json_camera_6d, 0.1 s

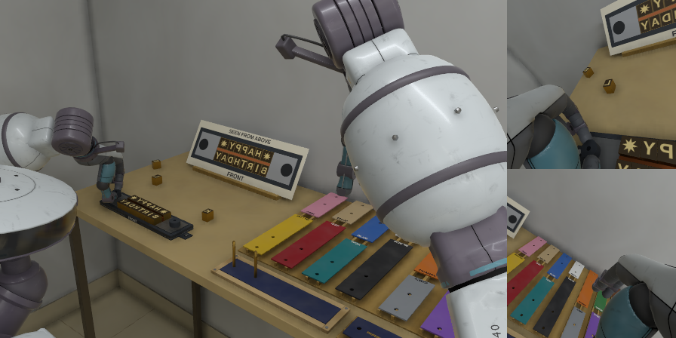R 174 1 725, -1 92 38, 64 -29 71, 119, tips 21 -14 152, 30 130 154, 6 130 155. L -359 70 1247, 4 90 43, -3 43 -90, 9, tips 25 -37 133, 26 -77 135, 9 -56 78. Base. Camera 562, 1 -92 -38
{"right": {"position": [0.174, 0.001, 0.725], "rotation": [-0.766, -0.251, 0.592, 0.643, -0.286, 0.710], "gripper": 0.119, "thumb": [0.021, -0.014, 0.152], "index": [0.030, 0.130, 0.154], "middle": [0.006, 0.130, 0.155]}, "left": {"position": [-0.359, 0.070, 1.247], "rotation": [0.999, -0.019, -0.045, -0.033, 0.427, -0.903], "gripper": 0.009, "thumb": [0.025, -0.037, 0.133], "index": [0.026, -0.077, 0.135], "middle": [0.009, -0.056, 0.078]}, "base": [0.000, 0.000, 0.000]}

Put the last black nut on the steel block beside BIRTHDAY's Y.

{"right": {"position": [0.173, 0.001, 0.725], "rotation": [-0.766, -0.251, 0.593, 0.643, -0.286, 0.710], "gripper": 0.119, "thumb": [0.021, -0.014, 0.152], "index": [0.030, 0.130, 0.154], "middle": [0.006, 0.130, 0.155]}, "left": {"position": [-0.359, 0.073, 1.249], "rotation": [0.999, -0.019, -0.046, -0.033, 0.428, -0.903], "gripper": 0.000, "thumb": [0.026, -0.042, 0.131], "index": [0.027, -0.071, 0.133], "middle": [0.009, -0.056, 0.078]}, "base": [0.000, 0.000, 0.000]}
